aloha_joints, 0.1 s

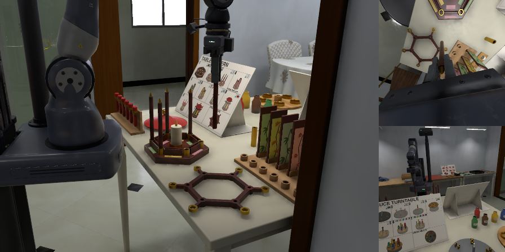R joints -7 19 93 0 68 35, 451 47 293, 1 0 -100, 47 88 0, 13. Torso joints 541. Base. Camera 216 -892 483, 16 93 -33, 99 -16 1
[-0.120, 0.336, 1.616, -0.004, 1.184, 0.616, 0.12, 0.541, 0.000, 0.000, 0.000]

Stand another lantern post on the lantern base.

[-0.226, 0.282, 1.731, 0.002, 1.127, 0.720, 0.06, 0.541, 0.000, 0.000, 0.000]
